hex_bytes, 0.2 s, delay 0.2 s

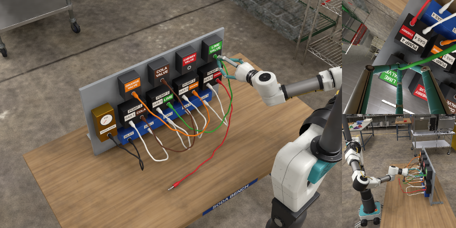R 202 1164 1423, -55 24 80, -83 0 -56, 2, tips 0 -8 198, 6 3 199, -5 5 198. Base. Camera 1492, -1 73 69, 100 1 0

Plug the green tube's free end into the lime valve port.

8137FC7DA800800800CD88008008008008008008008008008027FE803
